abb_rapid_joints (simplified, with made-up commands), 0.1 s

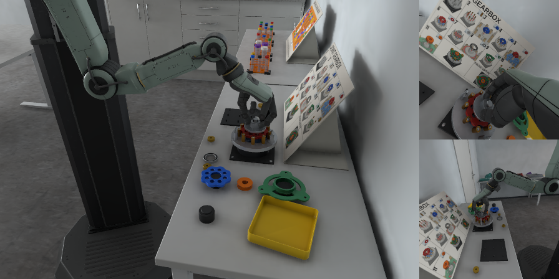R joints -72 7 106 -5 -76 7, 245 516 113, 0 0 -100, 43 90 0, 23, tips 20 34 148, 31 77 150, 7 77 149, -14 50 69. Torso joints 730. Base. Camera 1046 167 603, -81 20 -54, 25 97 -2
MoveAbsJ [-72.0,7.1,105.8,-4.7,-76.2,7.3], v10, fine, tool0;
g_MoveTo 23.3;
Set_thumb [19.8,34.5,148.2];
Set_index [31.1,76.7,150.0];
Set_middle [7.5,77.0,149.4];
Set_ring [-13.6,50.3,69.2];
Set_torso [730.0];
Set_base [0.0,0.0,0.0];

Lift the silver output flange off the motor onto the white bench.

MoveAbsJ [-72.0,7.9,107.9,-4.7,-79.3,7.0], v100, fine, tool0;
g_MoveTo 8.8;
Set_thumb [20.8,50.9,143.7];
Set_index [29.7,68.0,147.7];
Set_middle [8.2,70.2,146.8];
Set_ring [-13.6,51.2,67.4];
Set_base [-0.1,0.0,0.0];
